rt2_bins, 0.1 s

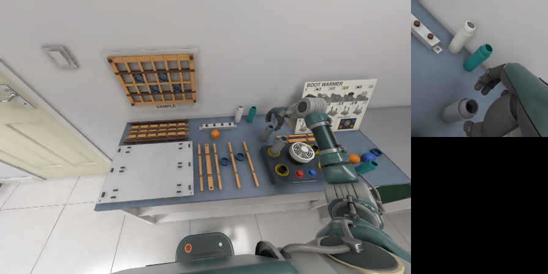R 597 -409 138, 0 0 -100, 99 17 0, 52, tips 15 13 124, 23 80 126, 6 80 126, -10 40 66, -21 39 59. Base. Camera 128 -12 666, 62 -6 -78, -9 -100 0

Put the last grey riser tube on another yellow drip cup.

0 128 128 120 128 128 128 116 128 128 128 128 128 128 128 128 128 128 128 128 128 128 128 128 128 128
